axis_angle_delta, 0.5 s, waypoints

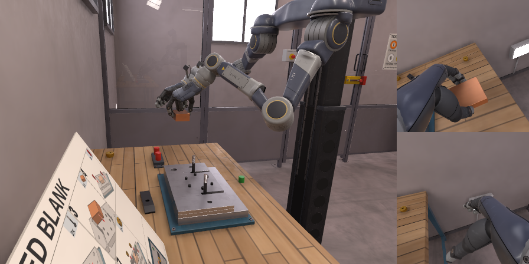R 521 -332 986, 35 51 -79, 82 -57 -1, 96, tips 15 -12 123, 21 106 124, 4 106 125, -13 107 122, -28 104 102. L 505 -45 1003, 1 -31 -95, -100 -6 0, 50, tips 14 -14 125, 24 -79 126, 7 -79 126, -10 -42 56, -22 -42 51. Base. Camera 692 967 1212, -24 -93 -27, -97 24 3

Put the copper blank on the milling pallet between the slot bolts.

right position: -0.1 0.1 0.1; rotation: -0.71 -0.56 -0.43 0.1; thumb: 0.0 0.0 0.0; ring: 0.0 0.0 0.0
left position: 0.2 11.2 3.3; rotation: 0.03 0.04 -1.00 0.9; gripper: 3.5; thumb: 0.5 -3.9 -1.1; index: -0.2 2.1 -0.4; middle: -0.1 2.1 -0.6; ring: 0.0 0.0 0.0; little: 0.0 0.0 0.0
base: 0.0 0.0 0.0
